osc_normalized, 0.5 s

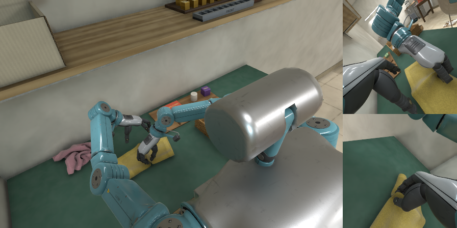R 506 104 31, 0 0 -100, 7 100 0, 6, tips 15 39 122, 21 60 125, 4 61 124. L 609 96 98, -1 -9 -100, 9 99 -9, 96, tips 15 11 123, 21 -102 125, 4 -104 125. Base. Camera -37 298 794, 64 -38 -66, -55 -83 -6

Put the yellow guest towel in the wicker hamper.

[0.000, -0.001, 0.191, 0.000, 0.000, 0.000, 0.99, 0.001, 0.009, 0.004, 0.002, -0.009, 0.001, -0.002, -0.009, 0.000, 0.000, 0.000, 0.000, 0.000, 0.000, 0.000, -1.00, 0.000, 0.000, 0.000, 0.000, 0.000, 0.000, 0.000, 0.000, 0.000, 0.000, 0.000, 0.000]
